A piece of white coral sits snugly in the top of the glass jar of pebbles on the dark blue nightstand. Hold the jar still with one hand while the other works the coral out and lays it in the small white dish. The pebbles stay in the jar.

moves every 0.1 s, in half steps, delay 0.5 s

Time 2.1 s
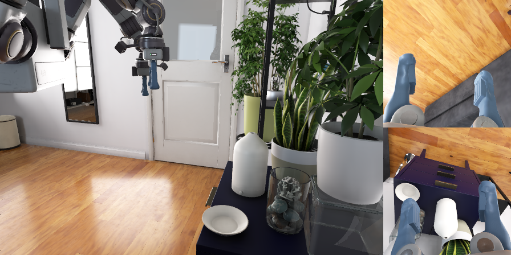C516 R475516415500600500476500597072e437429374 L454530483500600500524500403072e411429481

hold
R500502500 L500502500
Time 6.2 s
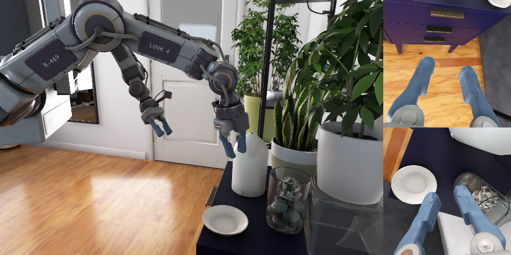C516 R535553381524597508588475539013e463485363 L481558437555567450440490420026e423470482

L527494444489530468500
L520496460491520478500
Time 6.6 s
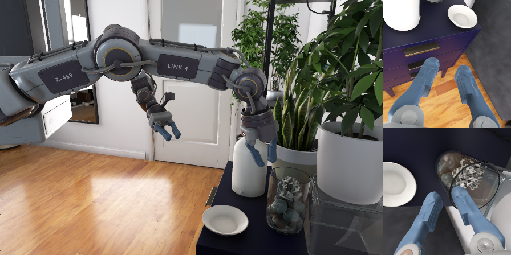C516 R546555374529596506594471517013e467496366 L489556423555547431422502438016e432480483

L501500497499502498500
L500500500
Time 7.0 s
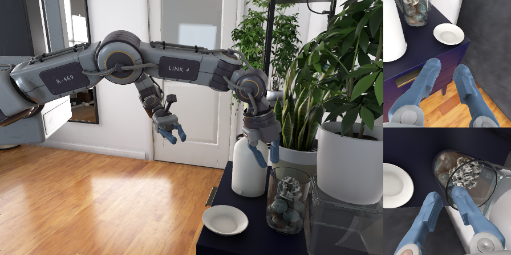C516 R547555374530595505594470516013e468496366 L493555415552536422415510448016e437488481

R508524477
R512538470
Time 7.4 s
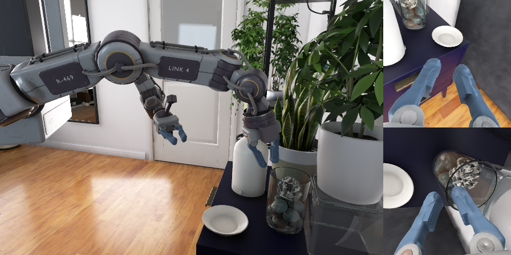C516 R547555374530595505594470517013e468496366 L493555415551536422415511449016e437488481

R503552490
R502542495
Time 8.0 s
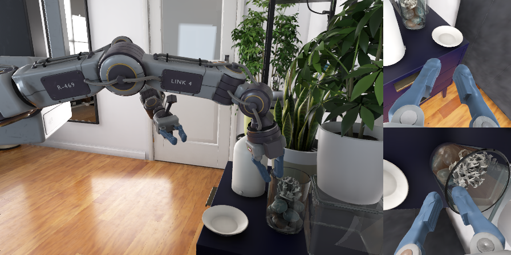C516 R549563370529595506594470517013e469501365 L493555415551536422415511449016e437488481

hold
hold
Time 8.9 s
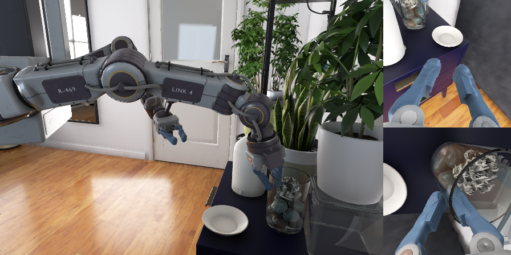C516 R549567369530595506594470517003e470504364 L493555415551536422415511449016e437488481

R503444501
R504428500
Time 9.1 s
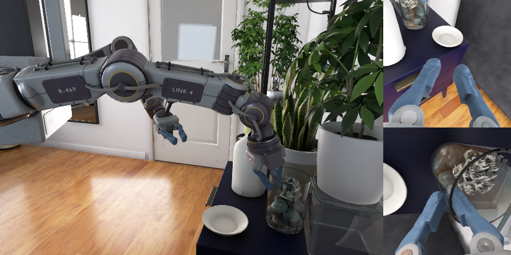C516 R549567369529595505594470517003e470504364 L493555415551536422415511449016e437488481

R506436500
R504452500
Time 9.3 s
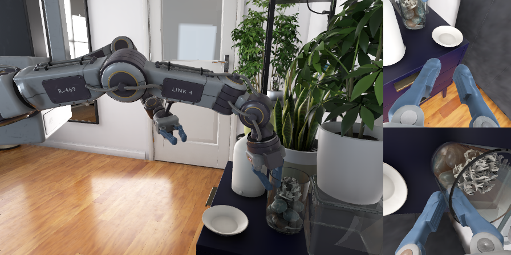C516 R549567369529596505594470517002e470504364 L493555415551536422415511449016e437488481

hold
hold
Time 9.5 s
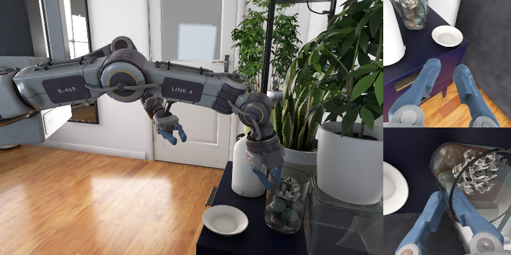C516 R548565369528596505594471517003e469503365 L492555415551536422415511449016e437488481

hold
hold
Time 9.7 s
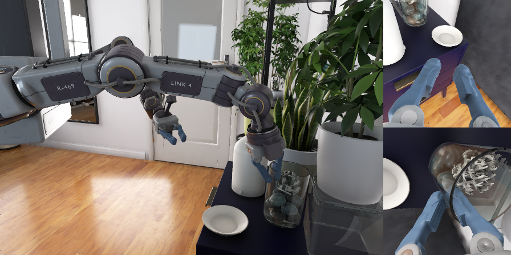C516 R548560369528596505594471517003e469501365 L493555415551536422415511449016e437488481

hold
hold
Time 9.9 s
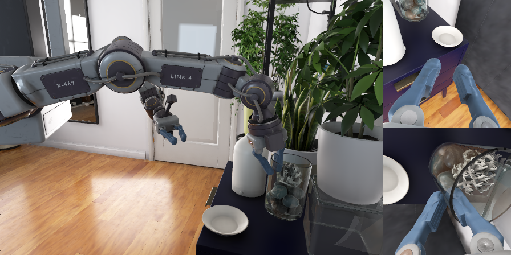C516 R548557369529596505594471517003e469500365 L493555415551536422415511449016e437488481

R504496499
R506496498500500496500
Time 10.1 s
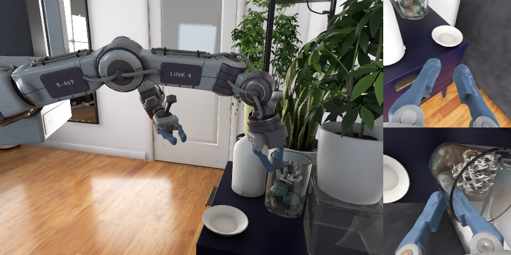C516 R548556369529596505594471517003e469499365 L493555415551536422415511449016e437488481

hold
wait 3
R490494513499508498500
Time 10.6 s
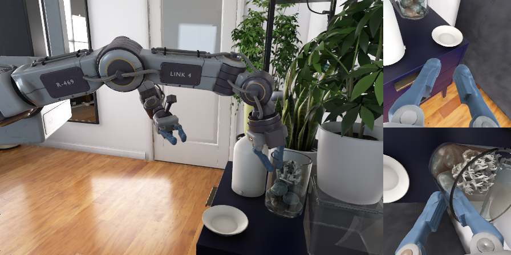C516 R548556369529596505594471517003e469500365 L493555415551536422415511449016e437488481

R476496527501516497500
R454494546502526499500
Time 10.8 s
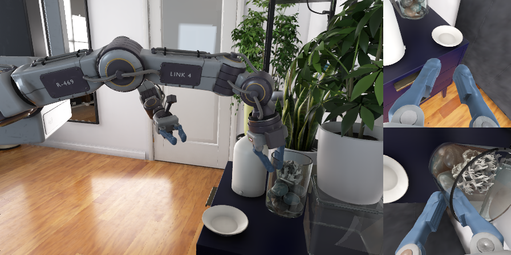C516 R549556369530595505594470517003e469499365 L493555415551536422415511449016e437488481

R436494560502532499500
R422494568502538499500
R413494569502542499500
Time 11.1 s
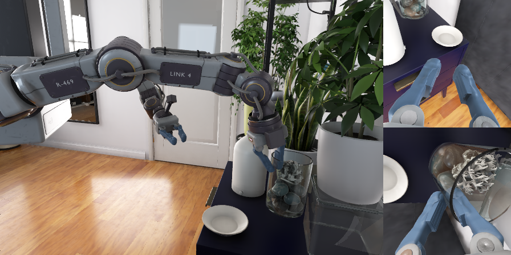C516 R549556369530595505594470516003e468499365 L493555415551536422415511449016e437488481

R408494567502544499500
R407494565500544500500
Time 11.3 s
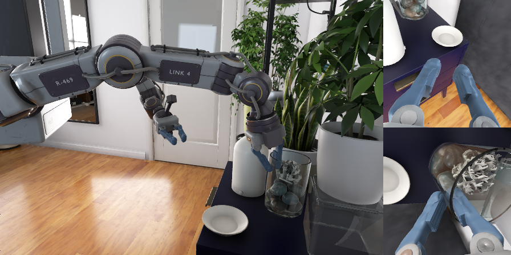C516 R546556371530595503595469512003e467494365 L493555415551536422415511449016e437488481

R414496571500544500500
R425502575502544499500
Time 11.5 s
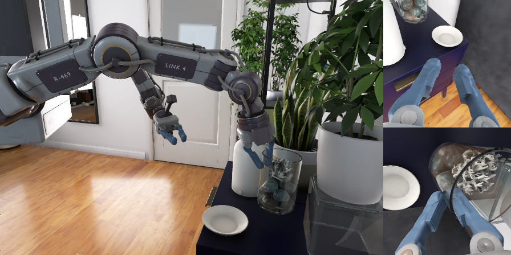C516 R541556376530595501595470502003e465489364 L493555415551536422415511449016e437488481

R444520565502534499500
R465540548501524497500
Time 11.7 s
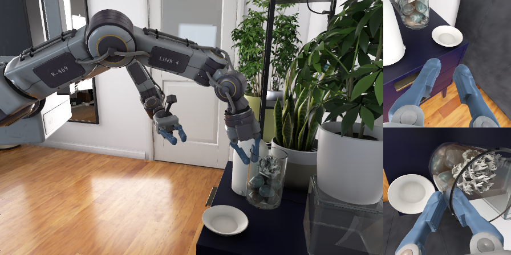C516 R536556381530595498595469494003e464487364 L493555415551536422415511449016e437488481

R483550526500514500500
R494546513
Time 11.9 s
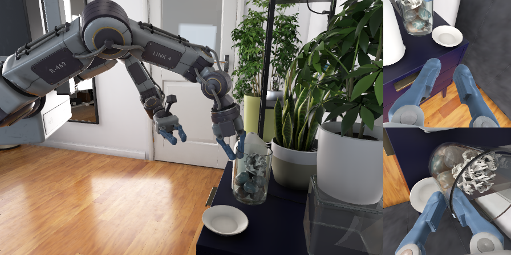C516 R526556387530595493593470479003e461482365 L493555415551536422415511449016e437488481

R498536505
R501530502500500500510
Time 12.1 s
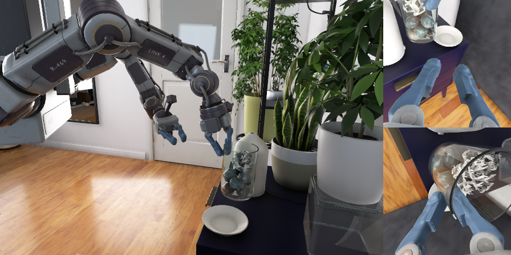C516 R522556391529595491591470471003e461481366 L493555415551536422415511449016e437488481

R500520500499500498507
hold
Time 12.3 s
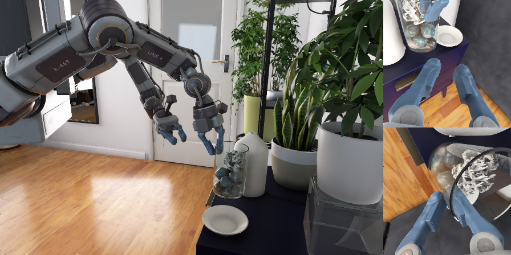C516 R518559396528595489588470464003e461482369 L493555415551536422415511449016e437488481

hold
R500498500
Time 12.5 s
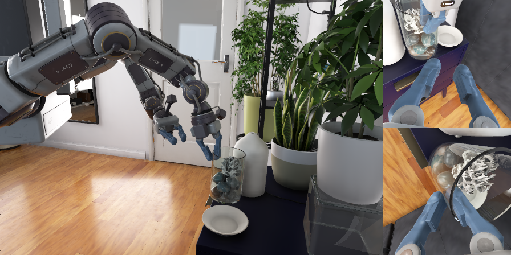C516 R517564398527596488587470461003e463485371 L493555415551536422415511449016e437488481

R500474500
R500450500501502502503
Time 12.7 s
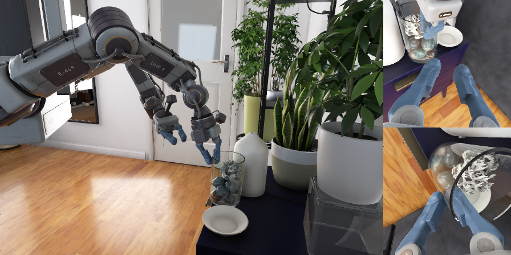C516 R517566398527596488587471461006e463486371 L493555415551536422415511449016e437488481

R504438499503512503500
R507438497507524506508
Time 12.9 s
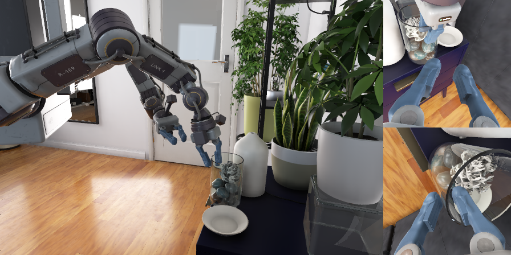C516 R517567398528595488587470461013e463487371 L493555415551536422415511449016e437488481

R511454496507536508500
R512468493510542509504
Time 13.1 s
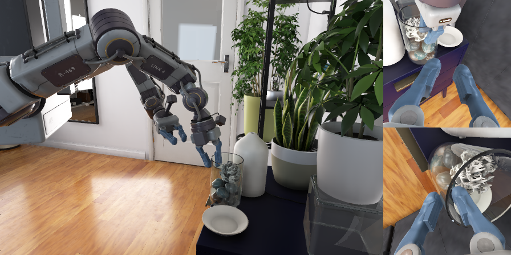C516 R517567398528595488587470461013e463487371 L493555415551536422415511449016e437488481

R514480492510546509500
R514486492512546508505 L503500497
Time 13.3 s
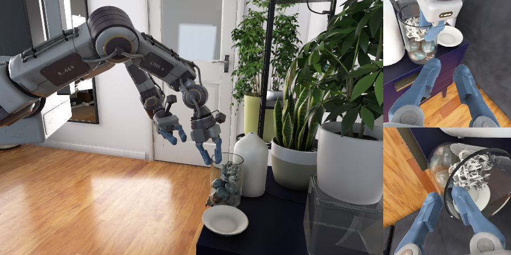C516 R517563398528595488587470460013e462484370 L493555415551536422415511449016e437488481

R512488493513548510500 L516500481
R512490493513548510505 L533500463
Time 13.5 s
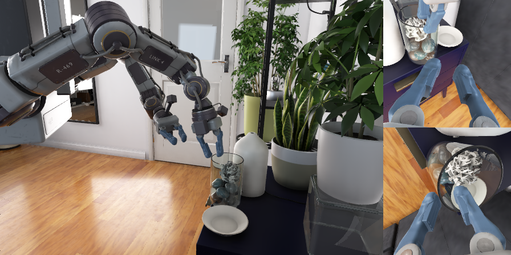C516 R518558397525596488584472454021e461483371 L493555415551536422415511449016e437488481

R515490494512548508500 L548500442
R516490491512548508504 L560500429
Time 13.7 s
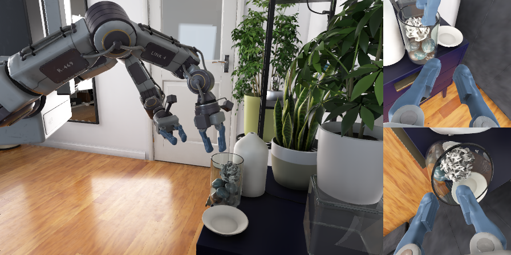C516 R519556397522597488580475446024e461483372 L493555415551536422415511449016e437488481

R515490494512548508500 L568500421
R514492492513548510505 L571500418
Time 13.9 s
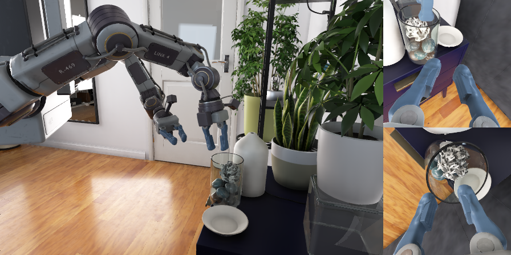C516 R520554396517598489571480433029e462486375 L493555415551536422415511449016e437489481

R515492494513546510500 L570500416e518568448
R515490494512544508503 L567500419e516578453
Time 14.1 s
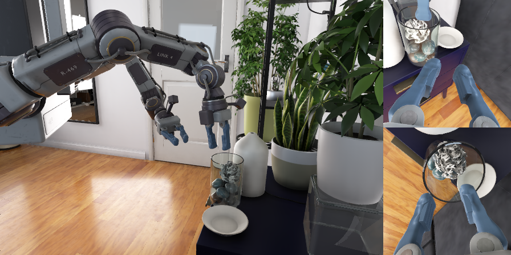C516 R521553396514598490564483425033e463487376 L495555413551536422415511449016e438489480

R514490497509540507500 L559500431e510576460
R510492498509534505500 L548500447e509570462
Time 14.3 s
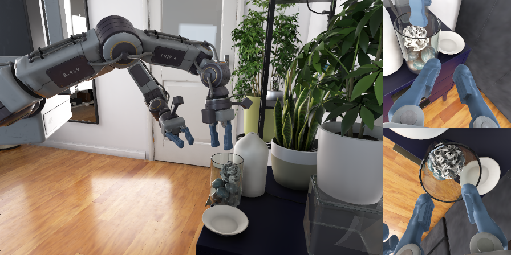C516 R522553395510599491554487417037e463489378 L499555407551536422414511449016e439492476

R506496500506522504500 L530500467
R502498499
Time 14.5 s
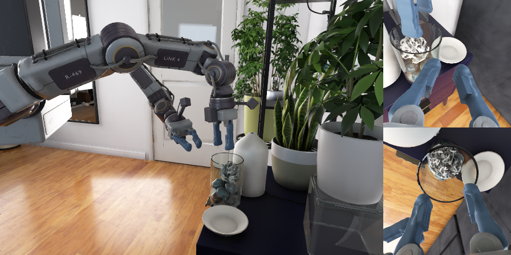C516 R523552395507600494542491410042e464492381 L505555401551536422414511450016e441496471

hold
hold
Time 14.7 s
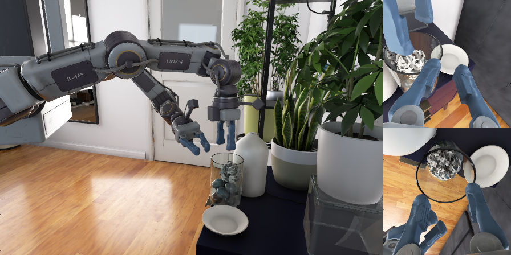C516 R525551394503600497528497404045e465496384 L512555393551536421414511450016e443506466

hold
hold
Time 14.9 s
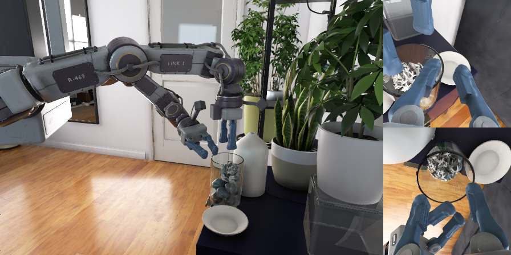C516 R525550394501600499519499402045e465498384 L516555388551536422414511450016e443510463

hold
hold
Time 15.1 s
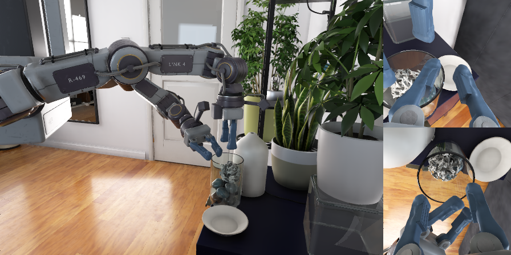C516 R526550394500600500516500401045e465498384 L517556387551536422414511449016e443511462

R498500501
hold
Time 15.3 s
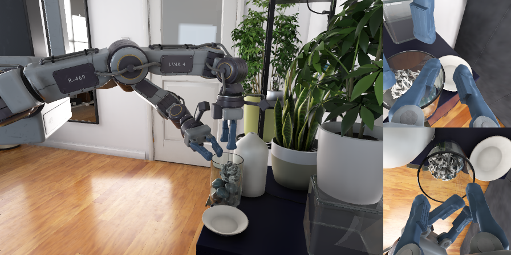C516 R526550394500600500516500401045e465498384 L517555387551536422415511449016e443511462

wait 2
R500504500 L503512501
R500510500 L503522501
R502516499 L503530501e501532504
